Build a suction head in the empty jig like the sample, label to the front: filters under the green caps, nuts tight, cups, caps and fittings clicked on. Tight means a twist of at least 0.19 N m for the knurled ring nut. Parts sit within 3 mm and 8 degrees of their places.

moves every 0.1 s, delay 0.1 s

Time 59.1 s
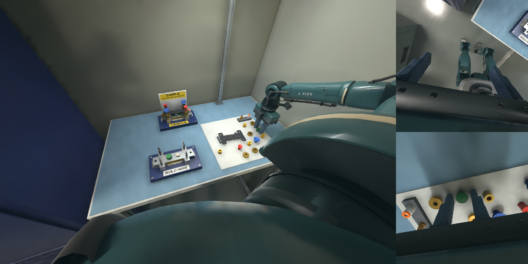C545 R577619370501600497530497405032e611535310 L418538257500600499582500557110e385498191 E466546

R500500500500500500468
hold
hold
hold
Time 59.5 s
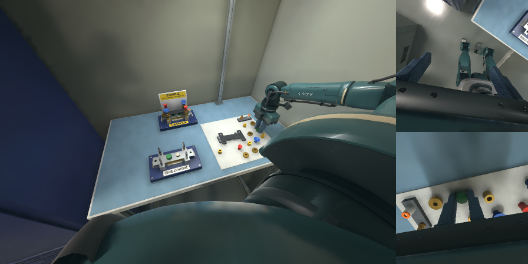C545 R577619370501600497530497405022e611535310 L418538257500600499582500557110e385498191 E466546

hold
hold
R500493500
R500486500
R499483499
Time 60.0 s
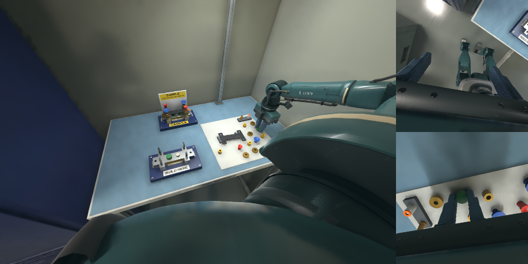C545 R577617370501600497530497405021e611535310 L418538257500600499582500557110e385498191 E466546

R498484498
R492491497
R485498494
R474497488
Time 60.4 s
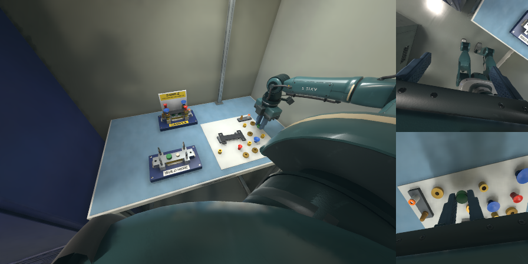C545 R575612369501600497530497405021e612534308 L418538257500600499582500557110e385498192 E466546

R463493483
R456490481
R452490479
R452490479
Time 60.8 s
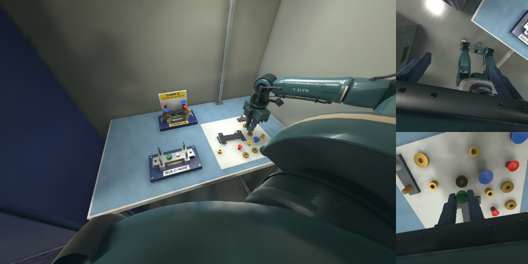C545 R558608361502600498530498405021e610535311 L418538257500600499582500557110e385498192 E466546

R452490478500500501500
R452490478
R452489478
R453489478e476510526
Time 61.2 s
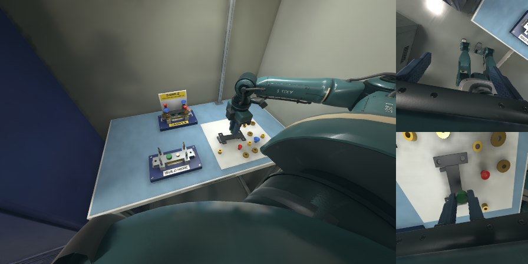C545 R537604352501600499530498405021e605539318 L418538257500600499582500557110e385498192 E466546

R452490478
R452490478
R453490477
R452489478
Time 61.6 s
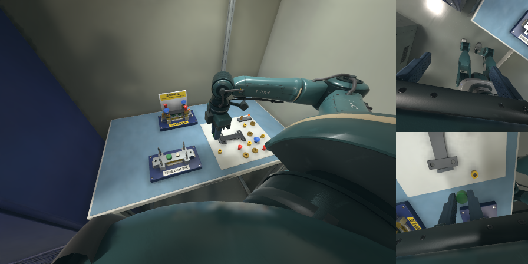C545 R516599342502600499530499405021e592545330 L418538257500600499582500557110e385498191 E466546

R452489478
R454488478
R457488480e452501517
R462490483
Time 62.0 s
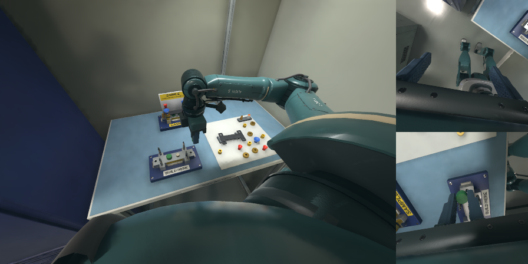C545 R496594333502600500530500405021e572549340 L418538257500600499582500557110e385498191 E466546

R468495485
R476507489
R484519493
R491526496
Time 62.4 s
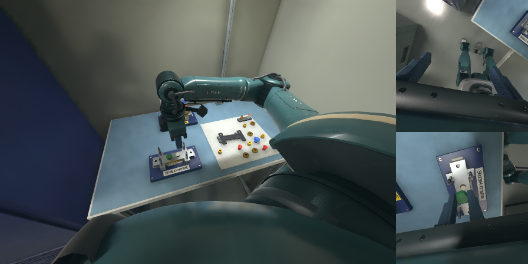C545 R483594327502600500530500405021e556550345 L418538257500600499582500557110e385498192 E466546

R496527499500500500500
R499520500
R500512500
R501505500
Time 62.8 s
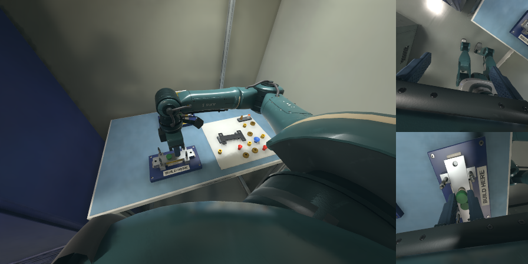C545 R481604326502600500530500405021e554555344 L418538257500600499582500557110e385498191 E466546

R501502500
hold
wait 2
R500501500
R500504500
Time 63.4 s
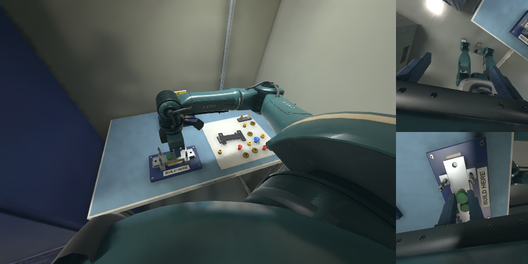C545 R482605326502600500530500405021e554555344 L418538257500600499582500557110e385498191 E466546

R500505500
R499505500
R499505500
R500505500
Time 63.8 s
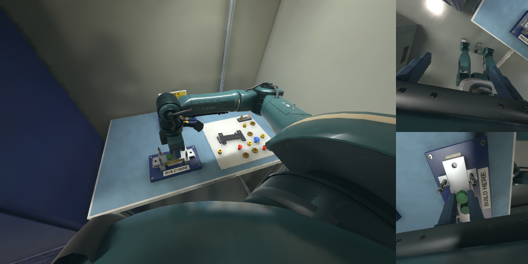C545 R481607326502600500530500405021e554556343 L418538257500600499582500557110e385498191 E466546

R500505500
R500505500
R500505500
R500506500
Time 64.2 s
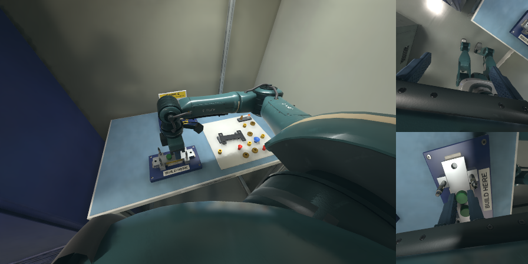C545 R481609326502600500530500405021e554557343 L418538257500600499582500557110e385498192 E466546

R500508500
R500508500
R500506500
R500504500
R500501500
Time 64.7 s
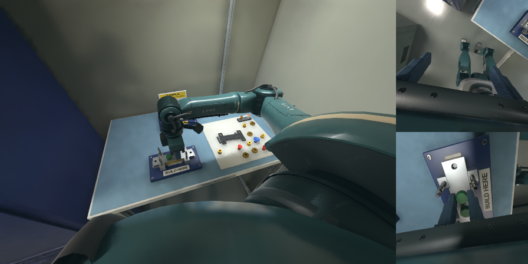C545 R481609327502600500530500405021e554557343 L418538257500600499582500557110e385498192 E466546

R500499500
hold
R500498500
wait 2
R500499500500500500510
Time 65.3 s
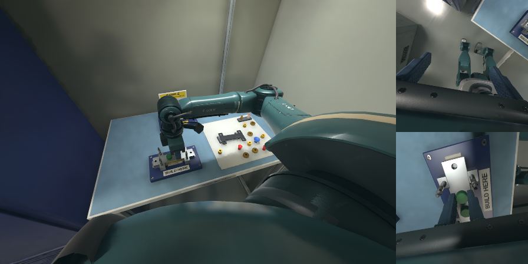C545 R482609326502600500530500405021e554557343 L418538257500600499582500557110e385498191 E466546

R500499500500500500508
hold
hold
R500498500
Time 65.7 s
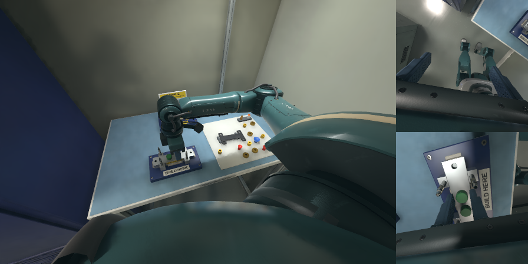C545 R482609326502600500530500405029e554557343 L418538257500600499582500557110e385498191 E466546

R500491499
R500482500500500500494
R501472501
R504467503
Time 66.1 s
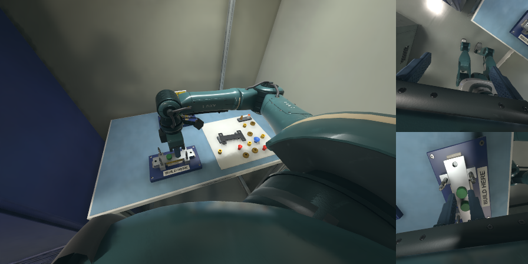C545 R482603326502600500530500405023e554555344 L418538257500600499582500557110e385498191 E466546

R509471507500498500500
R516483513500494500500
R524496519500490500500
R531506525500486500500
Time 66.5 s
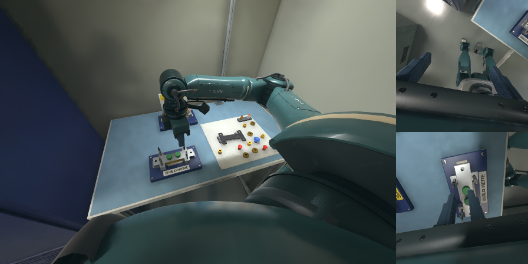C545 R487593331502600501536500407023e558550344 L418538257500600499582500557110e385498192 E466546

R536510530501482501500
R539510533501479501500
R540509533501476500500
R540508533501475500500
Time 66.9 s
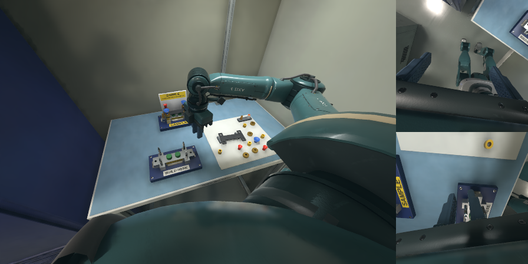C545 R503597344500600500561500421023e576548339 L418538257500600499582500557110e385498191 E466546

R541507534500475500500
R542507534500475500500
R540507533501475500500
R540507533501475499500
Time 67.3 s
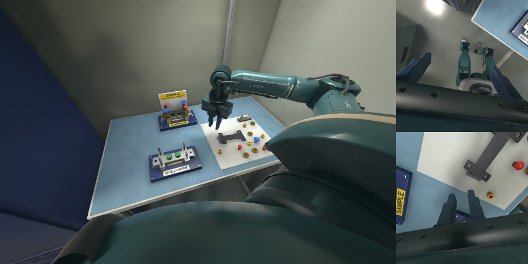C545 R521600359500600499586500449023e590546331 L418538257500600499582500557110e385498191 E466546

R541506533500475499500
R541506533500475499500
R541507533501475499500
R540507532501475500500
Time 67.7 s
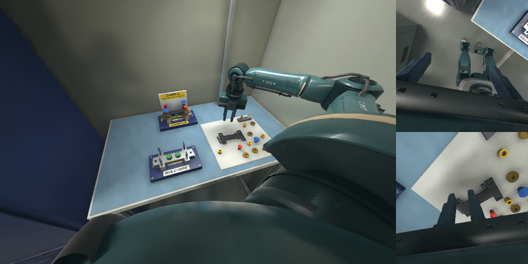C545 R539603373500600498599499485023e596544326 L418538257500600499582500557110e385498191 E466546

R538506530500476499500
R534506528500478499500
R527505522500482499500
R520503516501487499500
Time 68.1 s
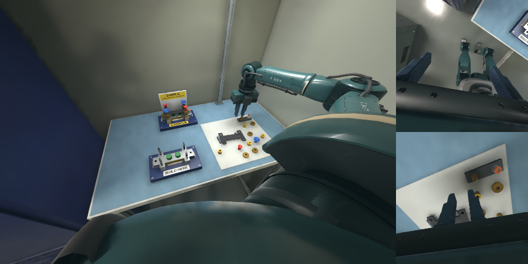C545 R554606386500600497598500519023e597544326 L418538257500600499582500557110e385498191 E466546

R513502511501491499500
R507502506500495499500
R503501502500498500500
hold
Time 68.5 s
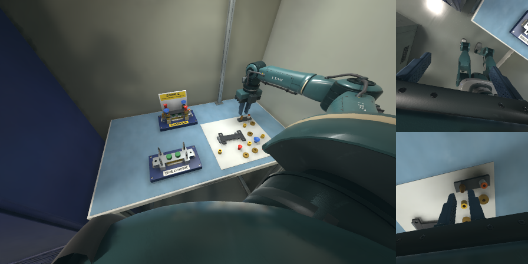C545 R559607390501600497595499530023e596544326 L418538257500600499582500557110e385498191 E466546

hold
R499500500
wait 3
R499500500
hold
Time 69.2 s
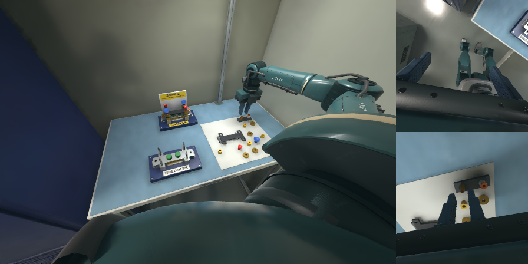C545 R559607390501600498595500530023e597544326 L418538257500600499582500557110e385498191 E466546

hold
hold
R500507501e499499501
R499514501e498499502
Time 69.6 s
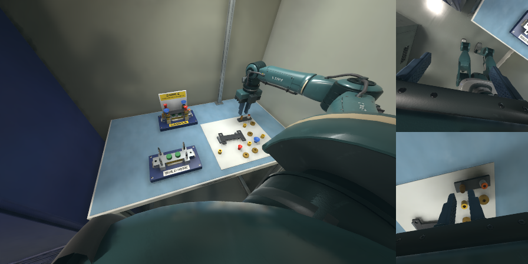C545 R559607390501600498595500530023e596544326 L418538257500600499582500557110e385498191 E466546

R499518501
R500519500
R501515500
R501508500
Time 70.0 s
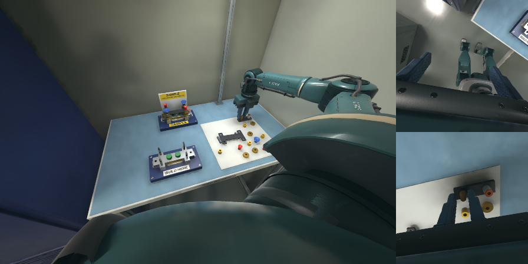C545 R559615390501600498595500530023e595545327 L418538257500600499582500557110e385498191 E466546

R500504500
hold
hold
R500500500500500500477
hold
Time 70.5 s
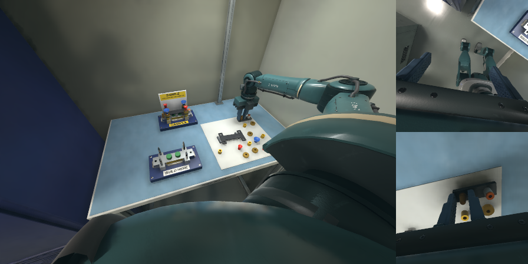C545 R559616390501600498595500530023e595545327 L418538257500600499582500557110e385498191 E466546

hold
hold
hold
hold
R499493499
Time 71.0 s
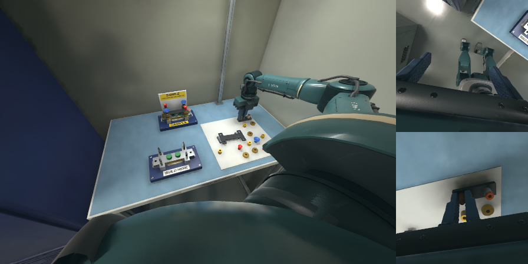C545 R559616390501600498595500530012e595545327 L418538257500600499582500557110e385498191 E466546

R497485498
R490476494
R483472488
R474477481
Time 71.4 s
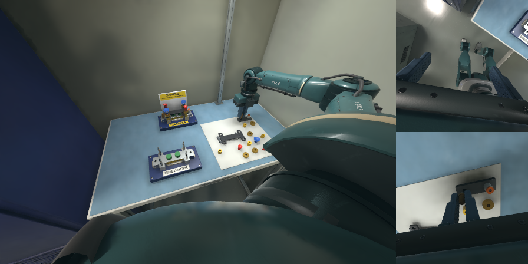C545 R557611389501600498595500530012e596544327 L418538257500600499582500557110e385498191 E466546

R465484475
R459488472
R456491469
R456492469
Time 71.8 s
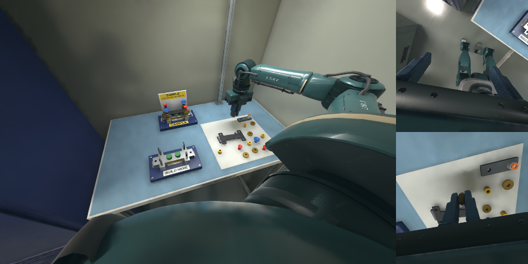C545 R543602379502600499595499530012e596543327 L418538257500600499582500557110e385498191 E466546

R457492470
R457492470
R456492469
R456492469e477502515
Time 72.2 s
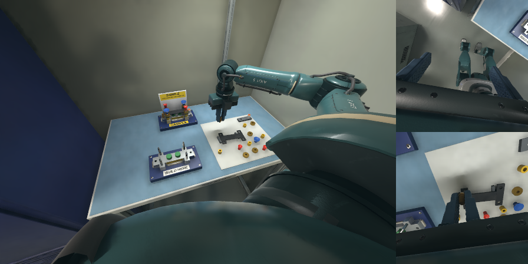C545 R524599365502600499595498530012e590545331 L418538257500600499582500557110e385498191 E466546

R456492469e473501516
R456491469
R456491469
R457492469
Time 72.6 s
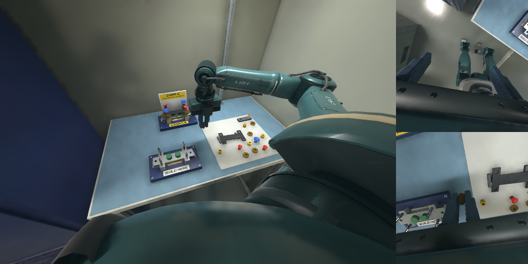C545 R505595352502600500595498530012e578546338 L418538257500600499582500557110e385498192 E466546

R457492469
R457491469
R456491468
R456491469
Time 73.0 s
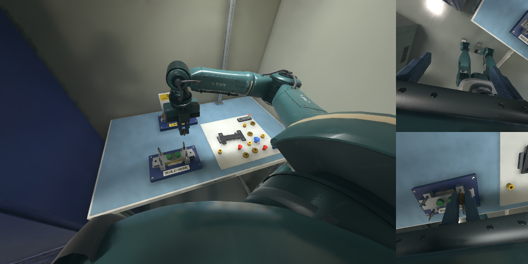C545 R486591338502600500595498530012e559548344 L418538257500600499582500557110e385498191 E466546

R458492470
R464498474
R469506478
R478517484
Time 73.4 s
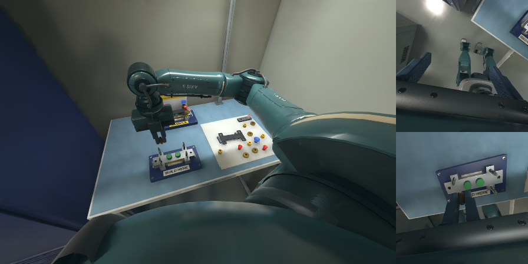C545 R468588325503600501595497530012e538548345 L418538257500600499582500557110e385498192 E466546

R486527490
R493531495
R498528499
R500520500
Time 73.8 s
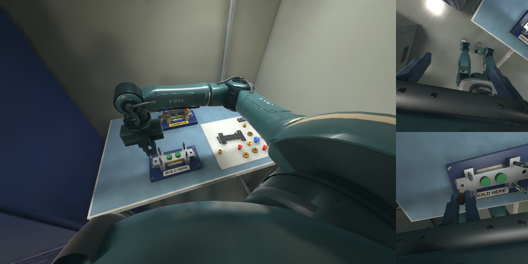C545 R461598320502600500595498530012e531553343 L418538257500600499582500557110e385498191 E466546

R500512500
R500505500501500500500
hold
R500500500
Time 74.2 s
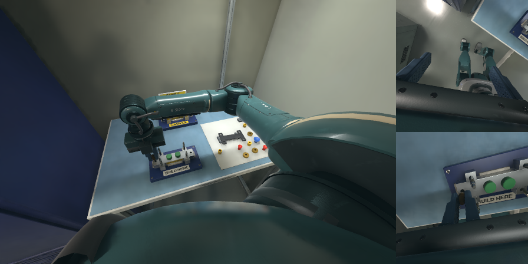C545 R461605320502600501595498530012e531555343 L418538257500600499582500557110e385498191 E466546

hold
hold
R500502500
R500504501
R500505501
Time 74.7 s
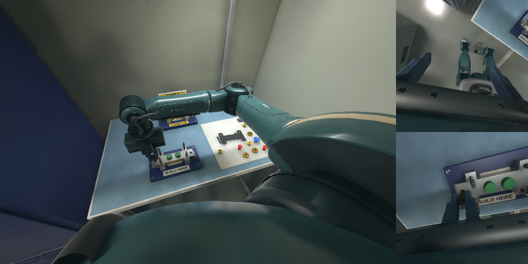C545 R461605320502600501595498530012e531556343 L418538257500600499582500557110e385498191 E466546

R500505500
R500505500
R500505500
R500506500
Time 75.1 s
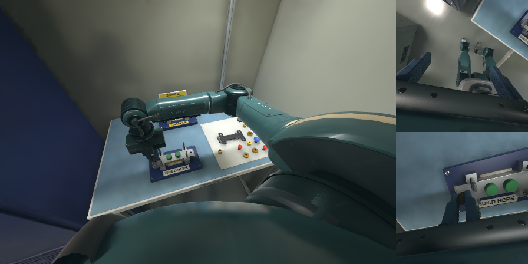C545 R461607320502600501595498530012e532556343 L418538257500600499582500557110e385498191 E466546

R500507500
R500505500
R500505500
R500507500
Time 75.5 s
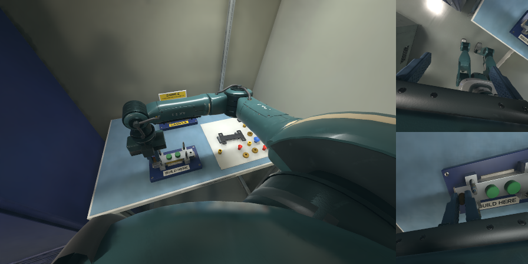C545 R461609320502600501595498530012e532557343 L418538257500600499582500557110e385498192 E466546

R500509500
R500507500
R500504500
R500501500
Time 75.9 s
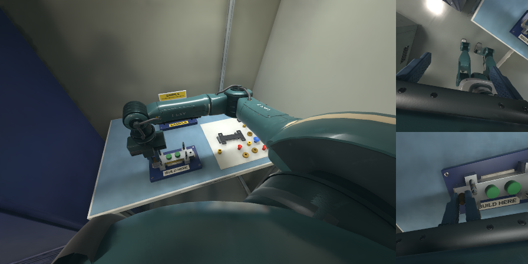C545 R460609321502600501595498530012e532558343 L418538257500600499582500557110e385498192 E466546

R500499500
R500498500
hold
hold
R500498500500500500510
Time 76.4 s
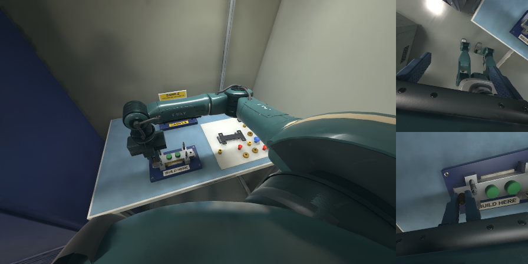C545 R461609320502600501595498530012e532557342 L418538257500600499582500557110e385498191 E466546

R500499500500500500509
R500500500
hold
R500497500
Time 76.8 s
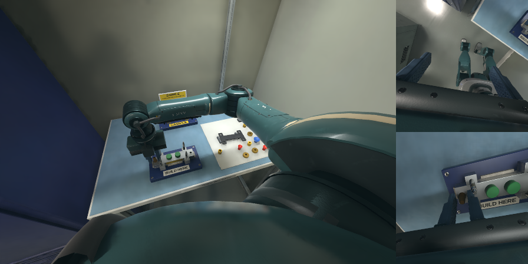C545 R461609320501600501595498530021e532557343 L418538257500600499582500557110e385498191 E466546

R500491500
R500482500
R502470501
R506465503
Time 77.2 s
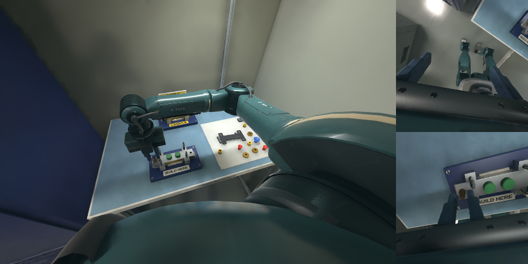C545 R461603320502600501595498530021e532555343 L418538257500600499582500557110e385498191 E466546

R513470508
R522481515
R533493523500501500500
R540502527
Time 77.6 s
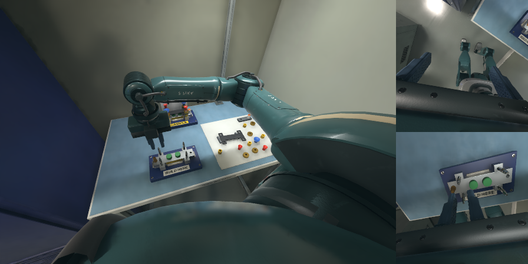C545 R468592325501600501595498530021e537549345 L418538257500600499582500557110e385498192 E466546

R543507529500501499500
R544508529500502499500
R545509530
R545508530500502500500
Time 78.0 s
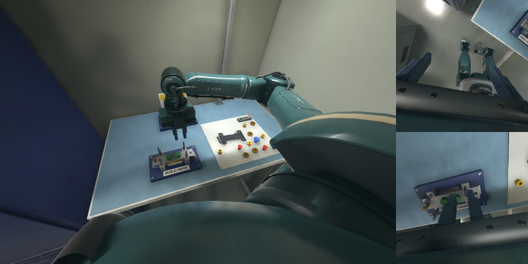C545 R487595338502600500596498528021e558549344 L418538257500600499582500557110e385498191 E466546

R544507530
R545507530500502500500
R545507531
R545507530500502500500
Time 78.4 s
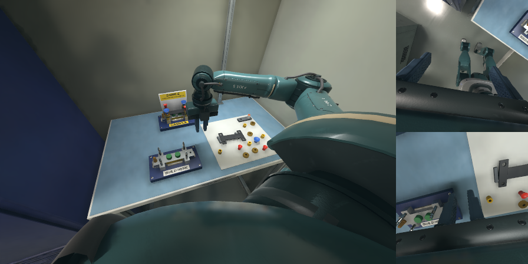C545 R507598351501600500597499525021e578547338 L418538257500600499582500557110e385498191 E466546

R544507530
R544507530500502499500
R545506530
R545507529500502500500
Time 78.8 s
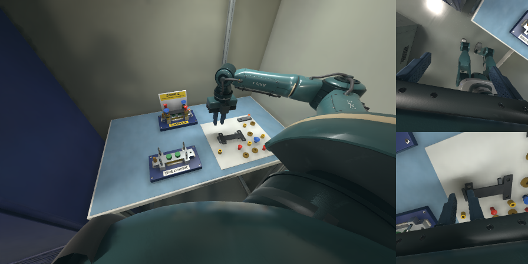C545 R526601365501600499597499523021e591545330 L418538257500600499582500557110e385498191 E466546

R545507530
R545507530501502499500
R545506530
R545506529500502500500
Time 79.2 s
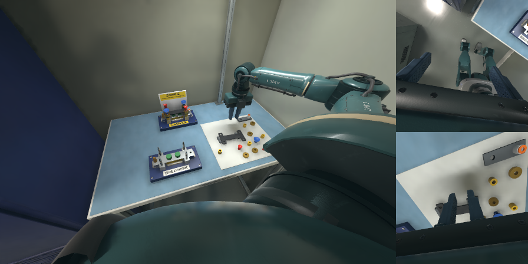C545 R546604378501600498598499520021e598543325 L418538257500600499582500557110e385498191 E466546

R543506528
R538506525
R530505520501501499500
R523504515
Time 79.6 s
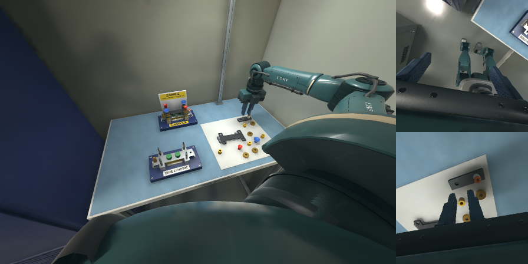C545 R564607389501600498598500518021e599543324 L418538257500600499582500557110e385498191 E466546

R515502510
R508501506500501500500
hold
hold
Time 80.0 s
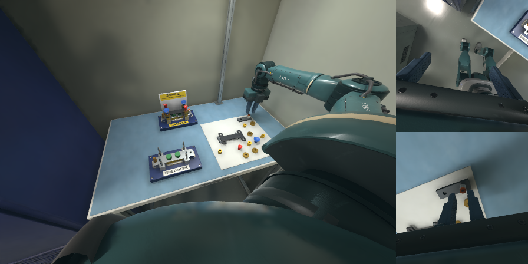C545 R570608393501600498599500517021e598544325 L418538257500600499582500557110e385498191 E466546

R500507500
R501513500e499498502
R500517500e498500502
R500516501
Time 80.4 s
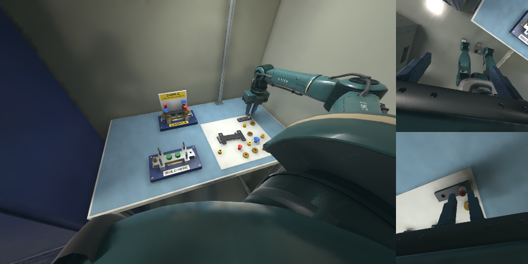C545 R570611393501600498599500517021e598543325 L418538257500600499582500557110e385498191 E466546

R500513500
R500508500
hold
hold
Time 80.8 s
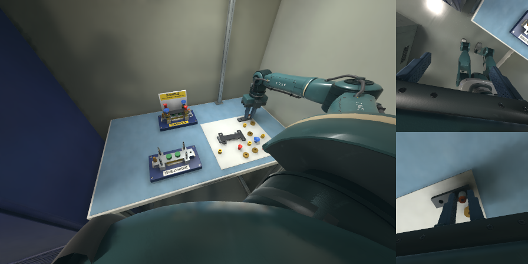C545 R570616393501600498599500517021e597544326 L418538257500600499582500557110e385498191 E466546

hold
R500500500500500500479
hold
hold
hold
